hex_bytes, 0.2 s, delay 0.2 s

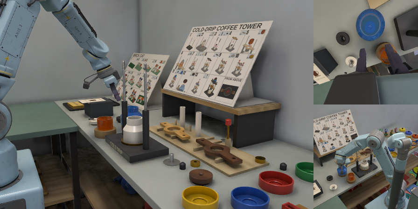R -163 206 1110, 37 92 10, 26 0 -96, 41. Camera 1146, 0 21 98, 100 0 0

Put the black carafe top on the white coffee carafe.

8695F48FA85D70B6AF6D3
